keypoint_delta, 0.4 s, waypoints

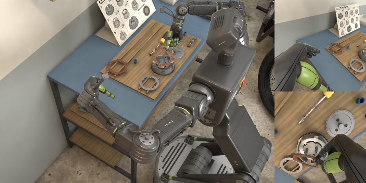R 183 1310 1368, -37 46 -81, 21 89 41, 0, tips 15 41 124, 17 54 125, 7 45 62, -10 43 56, -22 42 51. L -129 1151 948, 51 77 39, 61 1 -79, 96, tips 15 12 123, 21 -106 124, 4 -106 125, -13 -107 122, -28 -104 102. Base. Camera 1434, 1 78 63, 100 -1 0

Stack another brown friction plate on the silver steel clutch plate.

R497502500506504500508504499t503512496i502490496m500500500r500500500l501499500 L500500500500500500500500500 B500500500
